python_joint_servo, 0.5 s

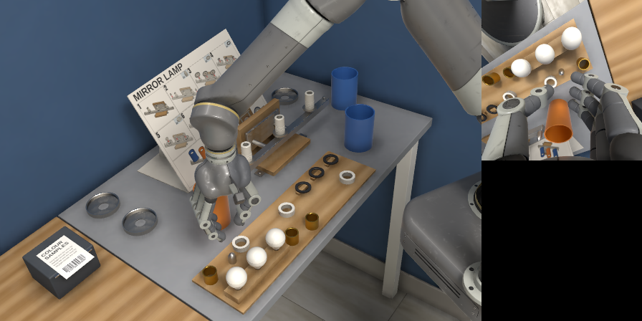R joints -36 32 20 106 -27 49 -35, 389 426 133, 0 4 -100, 8 100 4, 29, tips 0 -27 176, 30 25 178, 0 25 178, -30 25 178. Torso joints 814. Base. Camera -407 665 948, 74 -26 -62, -40 -91 -9
arm.servo_j([-0.622, 0.567, 0.350, 1.852, -0.474, 0.855, -0.610])
arm.gripper.move(0.029)
arm.move_thumb(0.000, -0.027, 0.176)
arm.move_index(0.030, 0.025, 0.178)
arm.move_middle(0.000, 0.025, 0.178)
arm.move_ring(-0.030, 0.025, 0.178)
torso.move(0.814)
base.move(0.000, 0.000, 0.000)

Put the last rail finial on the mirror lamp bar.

arm.servo_j([-0.653, 0.679, 0.322, 1.861, -0.490, 0.724, -0.549])
arm.gripper.move(0.028)
